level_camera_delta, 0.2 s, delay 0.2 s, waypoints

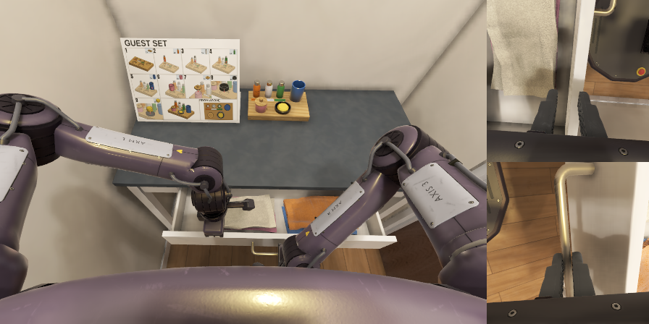R 125 764 135, 2 89 46, 1 -46 89, 10. L -73 661 201, 0 100 0, -3 0 -100, 24. Base. Head 0 57. Camera 1488, 0 84 54, 100 0 0

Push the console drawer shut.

R501501548503500501491 L500501501 B500501500 E503499
